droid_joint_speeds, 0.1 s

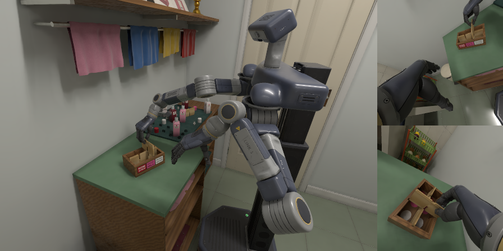R joints -42 95 119 66 -62 -63 -99, 601 10 128, 5 6 -100, 53 85 8, 0, tips 16 40 124, 23 55 125, 6 54 126, -10 43 56, -22 42 51. L joints 100 63 -54 144 79 -101 28, 293 294 264, 0 0 -100, -100 0 0, 96, tips 15 12 123, 21 -106 124, 4 -106 125, -13 -107 122, -28 -104 102. Torso joints 579. Base. Camera 217 838 678, 15 -88 -45, -98 -19 4

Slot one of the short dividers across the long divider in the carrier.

[0.00, -0.05, 0.01, -0.02, 0.04, 0.03, -0.01, 1.00, 0.000, 0.000, 0.000, 0.000, 0.000, 0.000, 0.000, 0.000, 0.000, 0.000, 0.000, 0.000, 0.000, 0.000, 0.000, 0.00, 0.00, 0.00, 0.00, 0.00, 0.00, 0.00, 0.00, 0.000, 0.000, 0.000, 0.000, 0.000, 0.000, 0.000, 0.000, 0.000, 0.000, 0.000, 0.000, 0.000, 0.000, 0.000, 0.000, 0.000, 0.000, 0.00]
